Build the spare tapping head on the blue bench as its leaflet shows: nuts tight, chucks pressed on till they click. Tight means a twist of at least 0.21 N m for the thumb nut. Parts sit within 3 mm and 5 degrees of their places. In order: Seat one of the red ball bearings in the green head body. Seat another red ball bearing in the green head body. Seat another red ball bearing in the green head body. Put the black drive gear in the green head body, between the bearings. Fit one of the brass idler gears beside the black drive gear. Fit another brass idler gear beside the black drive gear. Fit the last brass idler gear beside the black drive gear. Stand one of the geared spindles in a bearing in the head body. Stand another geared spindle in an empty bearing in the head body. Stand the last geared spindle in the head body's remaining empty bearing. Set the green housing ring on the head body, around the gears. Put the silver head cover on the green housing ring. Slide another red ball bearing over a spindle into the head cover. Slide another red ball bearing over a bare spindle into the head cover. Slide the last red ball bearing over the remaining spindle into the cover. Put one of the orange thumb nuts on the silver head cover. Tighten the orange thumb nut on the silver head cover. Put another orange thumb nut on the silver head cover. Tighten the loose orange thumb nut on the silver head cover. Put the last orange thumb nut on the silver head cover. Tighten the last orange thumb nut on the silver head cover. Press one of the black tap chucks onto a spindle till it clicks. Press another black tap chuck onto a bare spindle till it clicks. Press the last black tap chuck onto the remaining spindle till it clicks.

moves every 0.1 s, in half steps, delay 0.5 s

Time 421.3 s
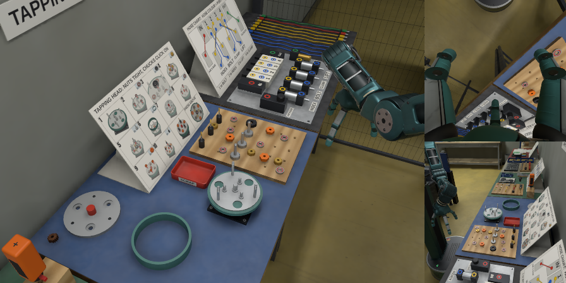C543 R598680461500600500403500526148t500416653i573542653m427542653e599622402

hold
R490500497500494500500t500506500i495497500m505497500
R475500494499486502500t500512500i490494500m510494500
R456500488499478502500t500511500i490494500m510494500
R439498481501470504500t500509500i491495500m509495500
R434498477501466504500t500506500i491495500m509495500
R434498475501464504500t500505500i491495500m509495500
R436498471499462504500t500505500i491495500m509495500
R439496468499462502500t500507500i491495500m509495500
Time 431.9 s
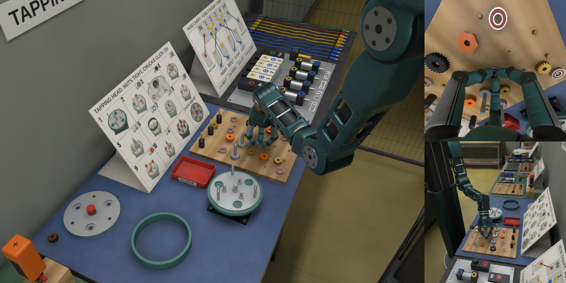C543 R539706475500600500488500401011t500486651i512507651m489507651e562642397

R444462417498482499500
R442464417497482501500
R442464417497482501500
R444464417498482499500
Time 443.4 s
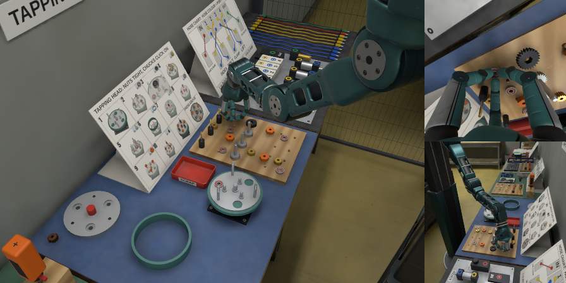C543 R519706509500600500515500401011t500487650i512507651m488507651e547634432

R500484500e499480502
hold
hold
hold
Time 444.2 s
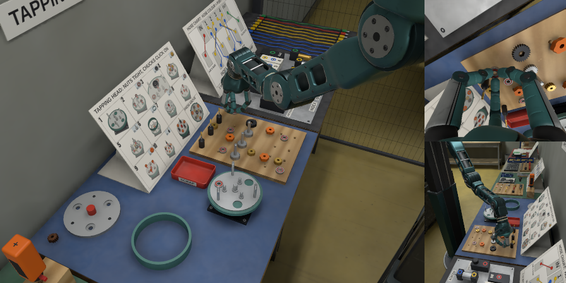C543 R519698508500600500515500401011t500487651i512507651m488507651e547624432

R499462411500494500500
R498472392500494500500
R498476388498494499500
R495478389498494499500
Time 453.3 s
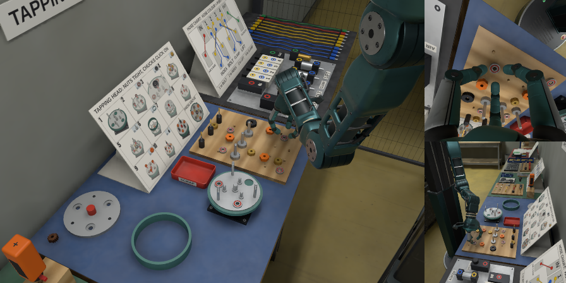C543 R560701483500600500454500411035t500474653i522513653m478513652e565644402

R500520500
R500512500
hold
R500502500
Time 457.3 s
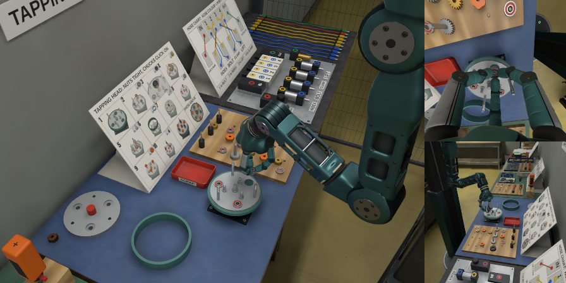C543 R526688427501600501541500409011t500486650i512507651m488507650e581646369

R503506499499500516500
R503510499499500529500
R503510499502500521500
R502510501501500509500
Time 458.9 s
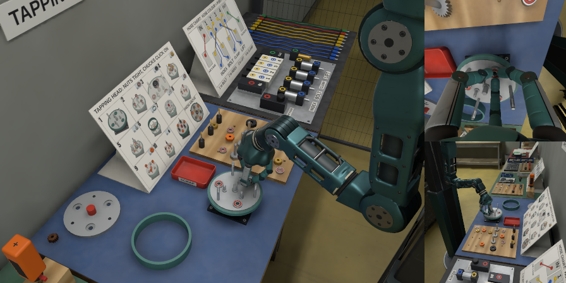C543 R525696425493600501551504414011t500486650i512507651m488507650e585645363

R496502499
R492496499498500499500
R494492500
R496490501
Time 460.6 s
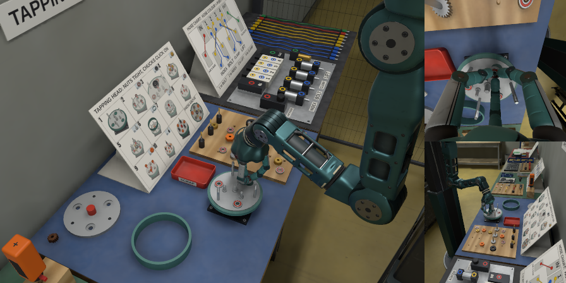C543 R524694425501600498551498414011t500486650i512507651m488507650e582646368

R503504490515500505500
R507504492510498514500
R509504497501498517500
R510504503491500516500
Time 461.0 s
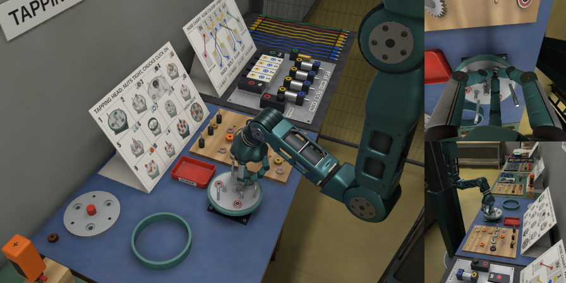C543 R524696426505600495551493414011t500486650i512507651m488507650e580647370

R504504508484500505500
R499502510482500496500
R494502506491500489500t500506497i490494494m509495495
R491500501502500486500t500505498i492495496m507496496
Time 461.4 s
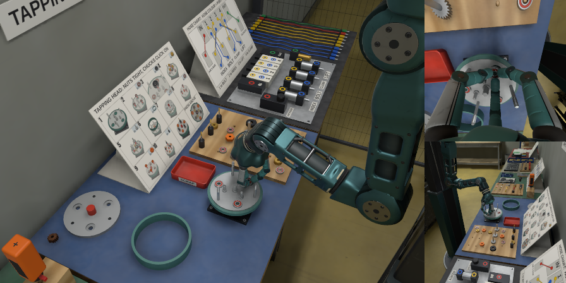C543 R525696425501600506551504414011t500486650i512507651m488507650e586645367

R494500498508500494500t500506497i490494494m509495495
R499502497510500503500t500507496i489494493m511494494
Rt500508496i488493492
hold
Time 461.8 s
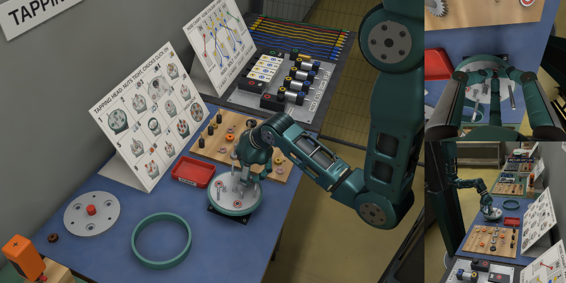C543 R526696426496600496551498414011t500486650i512507651m488507650e582646366

hold
hold
Ri488493493
Rt500503498i493496496m506496496
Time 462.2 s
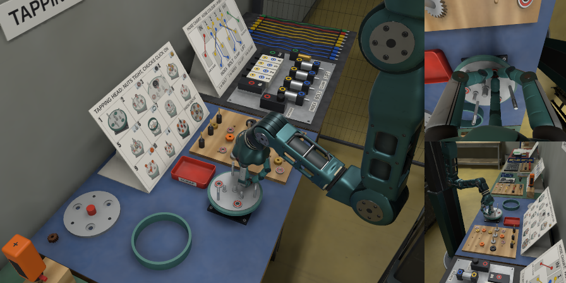C543 R525697425501600499551499414011t500486650i512507651m488507650e583646367

Rt500495501i502501500m497501500
Rt500490502i509505502m491505502
Rt500489503i510506502m490506503
Rt500493501
Ri503502501m497502501
hold
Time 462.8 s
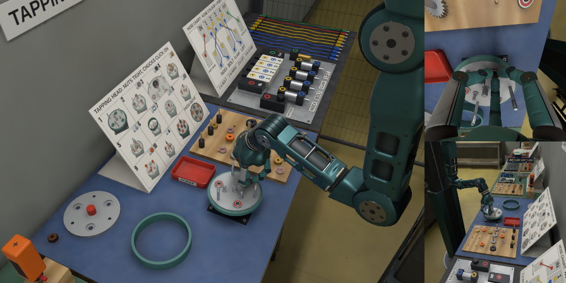C543 R525697425501600500551499414011t500486650i512507651m488507650e583646367

hold
hold
R500476500500508500500
R499448502500518500500t500497501i502501500m497502500
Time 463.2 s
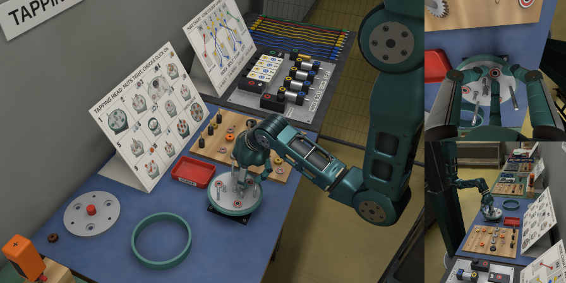C543 R525697425500600500551500414032t500476653i521512652m479512653e583646367

R499428508502522501500t500494501i505503500m495503500
R502424521500522500500t500495500
R505446550498522499500
R508478580498522499500
R511502598501520498500
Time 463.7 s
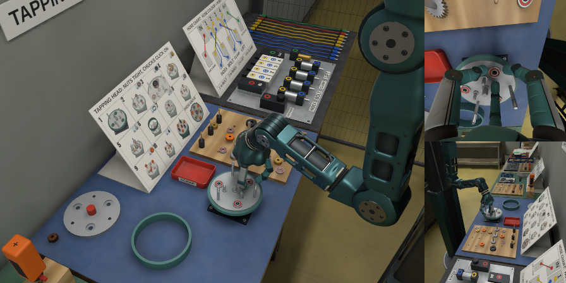C543 R525695425500600500549500413033t500475652i522512653m479512653e583646367

R512510607501520498500
R514512609500520500500
R514512609502522501500
R512514609503522499500
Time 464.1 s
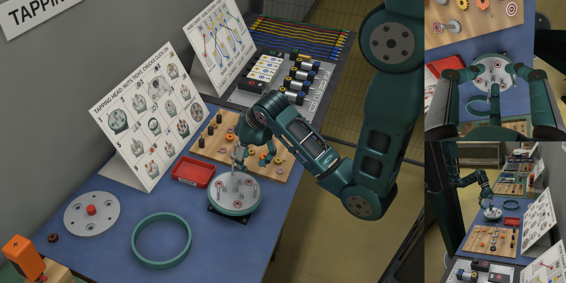C543 R525681431499600500534500406044t500470652i526515653m474515653e577647372

R512514609503522499500
R512514609503520499500
R512514609503520499500
R512514609502522501500
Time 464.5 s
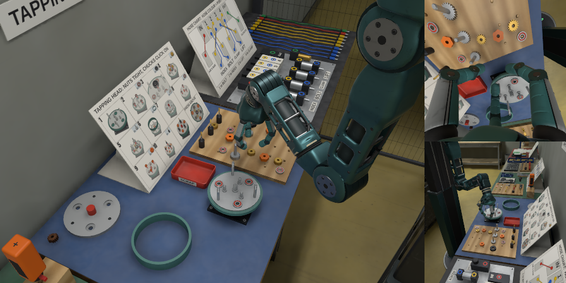C543 R528682453500600499519499402045t500469652i526515653m474515653e566647385

R511518604502522501500
R510534587503522499500
R505552563503522499500
R502564532504520501500
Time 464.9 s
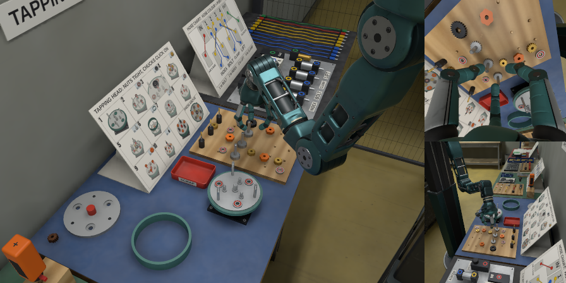C543 R531685476500600499503499400045t500469652i527515653m474515653e559644401

R499560510504518501500
R498538499503512499500
R497514497
hold
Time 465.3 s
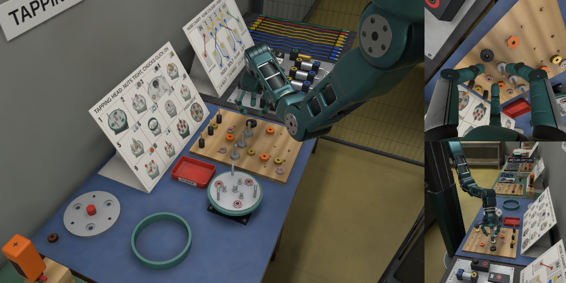C543 R534690498500600499486499401045t500469652i527515653m474515653e555635419

hold
R500508500
R500518500
R500524500
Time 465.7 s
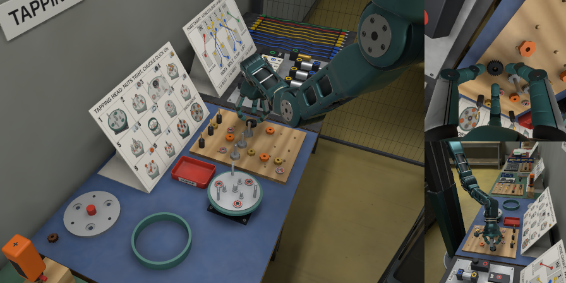C543 R534701502500600499474500404045t500469652i527515653m474515653e553632425

R500526500
R500520500
R500512500
hold
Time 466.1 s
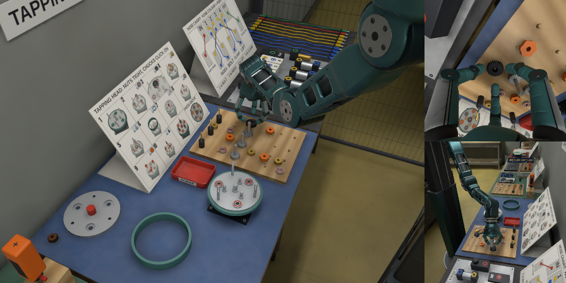C543 R534702502500600500474500404045t500469652i527515653m474515653e552632425

hold
Rt500502500i497498500m503498500
Rt500505500i495497500m505497500
Ri495497500
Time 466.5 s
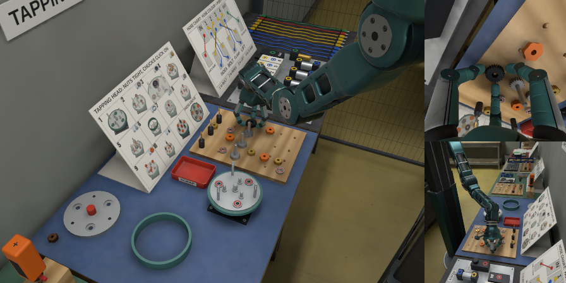C543 R534707502500600500474500404045t500469652i527515653m474515653e552631426

Rt500505500i495497499m505497499
Rt500505500i495497499m505497499
Rt500505500i495497500m502499500
Rt500503499i495497498m504498498
Rt500507497i489494495m511494495
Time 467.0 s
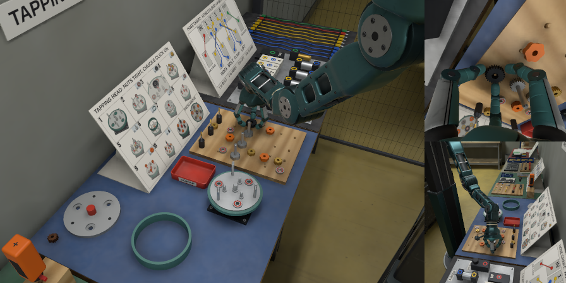C543 R534707502501600500474500404040t500471652i524514653m476514653e552631426

Rt500512494i483491491m517490491
hold
hold
hold
R500474500499490502500
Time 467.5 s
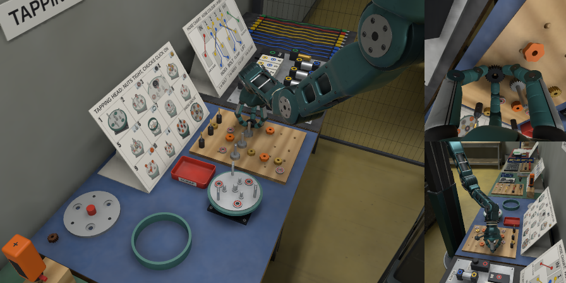C543 R534707502501600500474500404032t500476653i521512653m479512653e552631426

R500446500500480500500
R498422493500474500500
R495410482500474500500
R489424455500474500500
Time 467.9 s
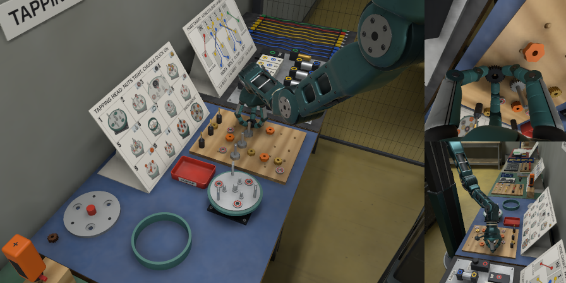C543 R534707502501600500474500404029t500477652i520511652m480511652e552631426

R482450423500474500500
R478472403498474499500
R477480394497476501500
R474484391497476501500
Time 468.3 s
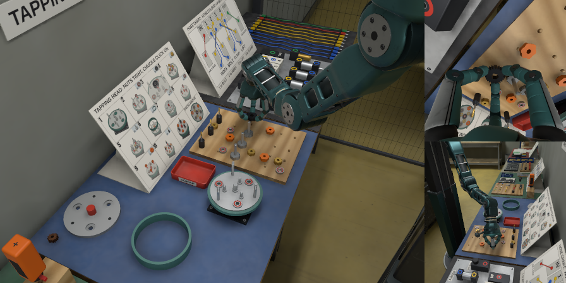C543 R534697502500600500486500401029t500477652i520511652m480511652e554634422

R474486391498474499500
R475486393498474499500
R475486393498474499500
R476484392497476501500
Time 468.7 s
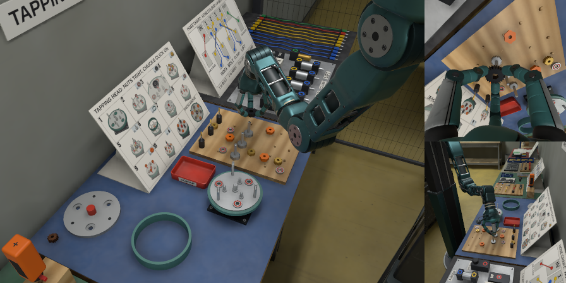C543 R531685487501600501505501400029t500477652i520511652m480511652e557641410

R476484392497476501500
R476486392498474499500
R475486393498474499500
R474488395497476501500
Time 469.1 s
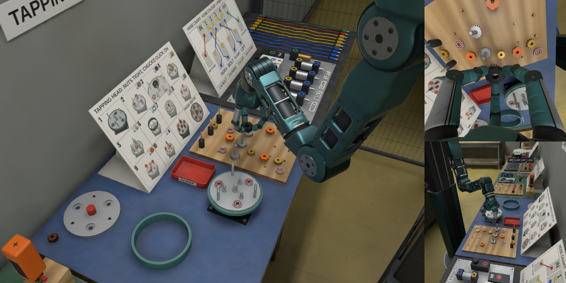C543 R525681464500600501524501403029t500477652i520511652m480511652e561646393

R476496402497476501500
R484524426498476499500
R490554453498474499500
R495566477497474501500
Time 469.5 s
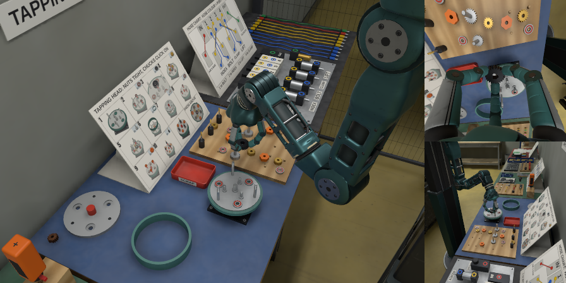C543 R520678441500600501542501409029t500477652i520511652m480511652e568648380

R498562493497476501500
R500538500
R500514500
hold
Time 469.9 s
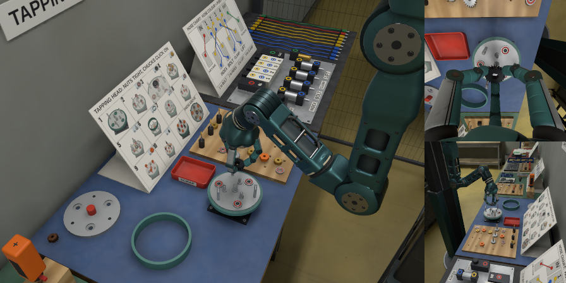C543 R516678421500600501558501418029t500477652i520511652m480511652e577647374

hold
R500498500500498500500
R500500500
R499504502
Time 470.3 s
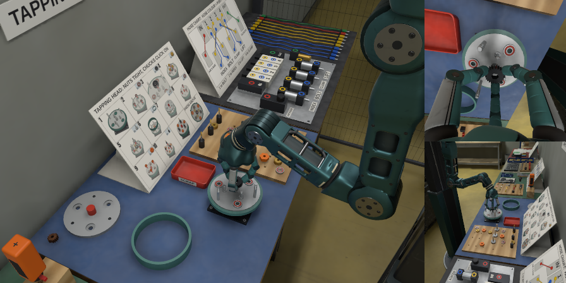C543 R515690418500600500570500428029t500477652i520511652m480511652e582647371

R499508502i483492491
R500510500
R501512498
R501512498
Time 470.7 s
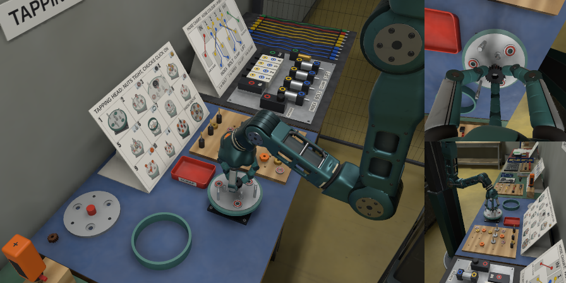C543 R515690418500600500570500429029t500477652i520511652m480511652e582646371

R500510500
R500510500i484492492
R500510500
R500510500i484492492
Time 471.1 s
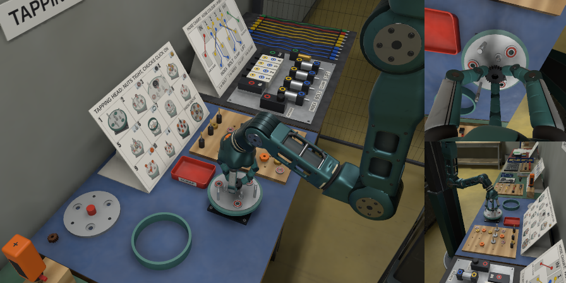C543 R515692419500600500570500429029t500477652i519511652m480511652e582646371

R500508500i484492492
Ri484492492
Ri484492492
Ri483492492
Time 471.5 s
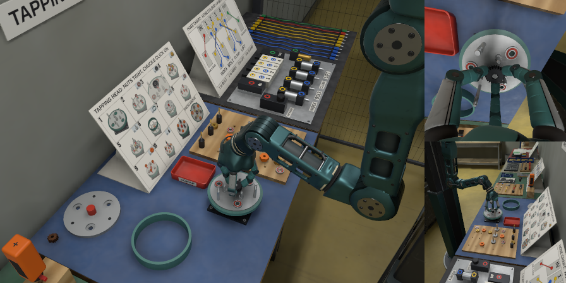C543 R515695418500600500570500429029t500477652i519511652m480511652e582646371

Ri483492492
Rt500510496i486493493m513492494
Rt500504499i494497498m506497498
Rt500499500i501500500m499500500
Rt500499500
Rt500498500i501501500m499501500
Rt500498500i501501500m498501500
Rt500498500i502501500
hold
Ri502501500m499501500
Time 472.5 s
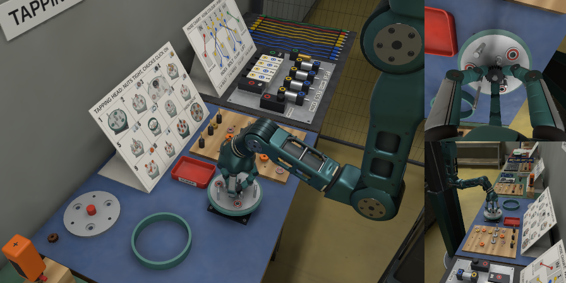C543 R515696418500600500570500429032t500475652i521512653m479512652e583646371

Rt500499500
Rm499501500
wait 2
R500484500500516500500
R500466500500532500500t500503500i498499500m502499500
R497446501500538500500t500503499i495497498m504498498
R499432502500538500500t500502500i498499500m502499500
R502428507500538500500t500503499i495497498m504498499
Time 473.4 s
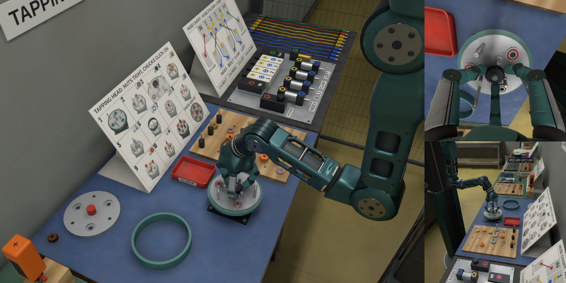C543 R515696418500600500570500429039t500472652i524514653m476514652e583646371

R504436514500538500500t500507498i491495497m509495497
R509458530499538497500t500499501i501501501m499500501
R516480549499538497500
R522500564501538498500m495503502
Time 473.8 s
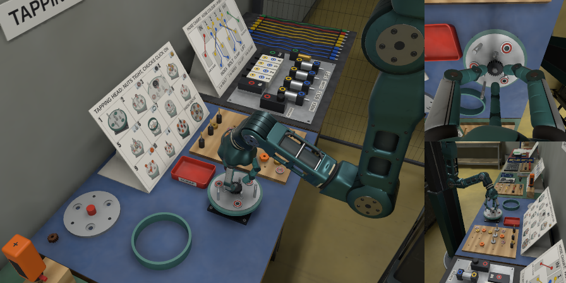C543 R515687419500600500553500415034t500475652i521512652m478513652e581647373

R525514573501538498500t500499500
R526520577500538500500
R526518577500536500500
R526518575503536499500
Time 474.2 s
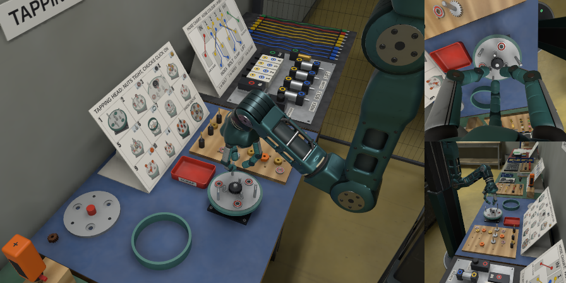C543 R516676423500600500527500404027t500477652i518510651m482511651e574647377

R526518575503538499500
R526520575503538499500
R525522575500538500500
R521528565500538500500
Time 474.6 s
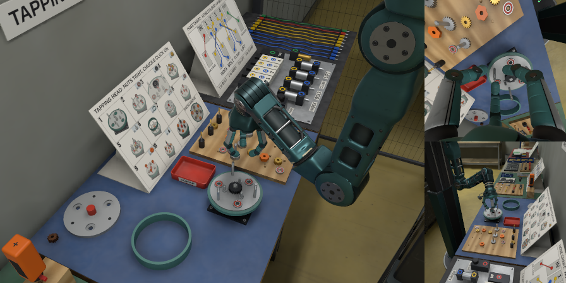C543 R522679439500600499498499400034t500475652i521512653m478513652e567648381

R517538554503538499500
R511556533503538499500
R506568514503538499500
R503560503503538499500
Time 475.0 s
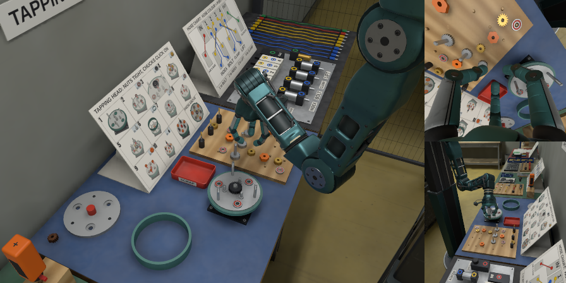C543 R527683455500600500471500404034t500475652i521512653m478513652e562647389

R500544500502536501500
R498522499500522500500
hold
hold
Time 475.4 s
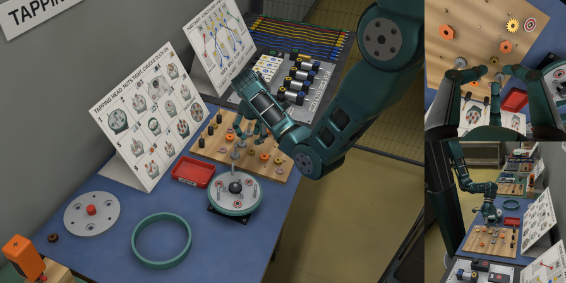C543 R531693465500600499445500417034t500475652i521512653m478513652e558645396

hold
R500508500
R500518500
R500524500
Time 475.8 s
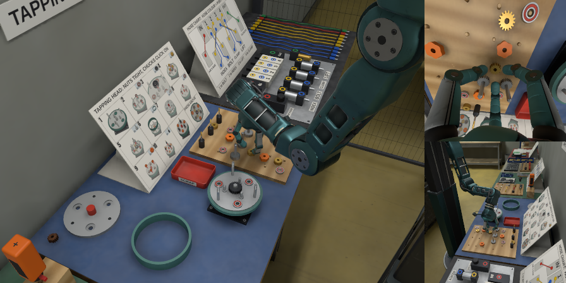C543 R531701465500600500429500430034t500475652i521512653m478513652e556644399

R500526500
R500520500
R500512500
hold
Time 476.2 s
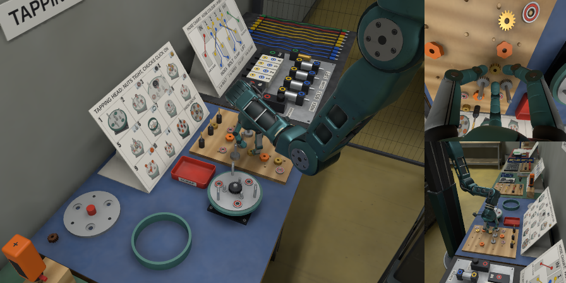C543 R531702465500600500429500430034t500475652i521512653m478513652e556644399

hold
Rt500503500i497498500m502499500
Rt500505500i495497500m504498500
Rt500505500m504498500
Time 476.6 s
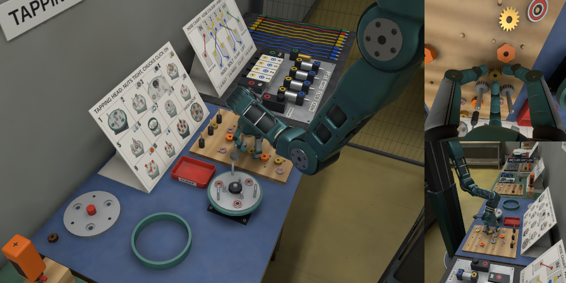C543 R531707465500600500429500430034t500475652i521512653m478513652e556644399

Rt500505500i495497500m504497500
Rt500505500i495497500m504497500
Rt500505500i495497500m504497500
Rt500501500i498499499m501499500
Rt500505497i492495495m507496496
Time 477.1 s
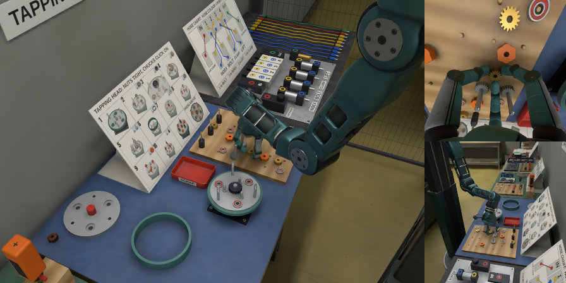C543 R531707466500600500429500430027t500478652i518511653m480511653e556644399

Rt500510495i486492492m513492493
Rt500514493i482490489m517490490
Rt500513494i483490490
hold
Rt500508496i489493494m511494494
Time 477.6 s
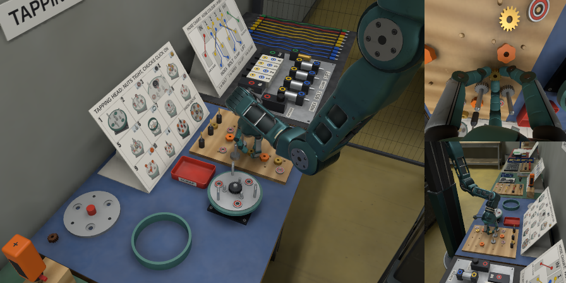C543 R531707465500600500429500430020t500482653i515509654m483510653e556644399

hold
hold
R500476500500492500500
R500450500500484500500
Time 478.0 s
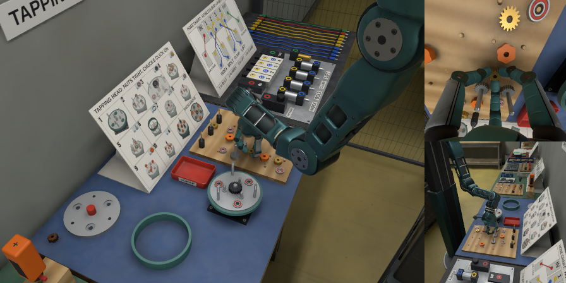C543 R531707465500600500429500430017t500483652i514508652m485509652e556644399

R500424500500480500500
R497408495500480500500
R487410475500480500500t500509496i488493494m512493494
R475428452500480500500t500511495i486492492m513492493
R465452430498480499500t500512494i485491491m515491491
R458472413498480499500i484490491m516490491
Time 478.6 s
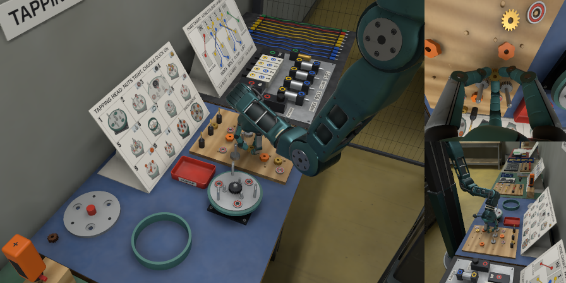C543 R531702466500600500433500426018t500483652i514508652m484509652e557644398

R454480406498480499500t500512494
R454480406498480499500m515491491
R452480405498480499500
R454482408499480502500
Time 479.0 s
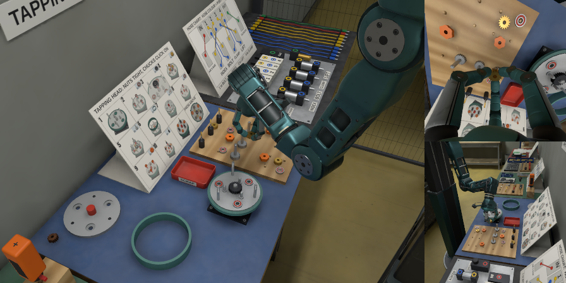C543 R528684461500600501445501417018t500483652i514508652m484509652e557645395

R457488411497480501500
R460498420498484499500
R471530445498500499500
R484560470497516501500
